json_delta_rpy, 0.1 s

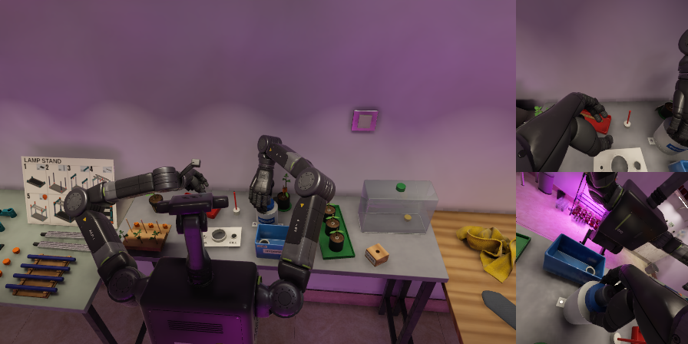R 486 -133 127, 0 -1 -100, -97 25 -1, 49, tips 14 16 124, 21 80 125, 3 79 126, -12 71 122, -27 73 109. L 448 86 223, 16 -47 -87, -94 -34 1, 33, tips 15 -23 124, 24 -71 125, 6 -70 125, -10 -40 66, -21 -39 59. Base. Camera -471 -245 1089, 76 11 -64, 10 -99 -5

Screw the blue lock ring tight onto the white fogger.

{"right": {"position": {"x": 0.0, "y": -0.1, "z": 0.4}, "rotation": {"roll": 0.0, "pitch": 0.0, "yaw": -1.8}, "grip": 0.35}}
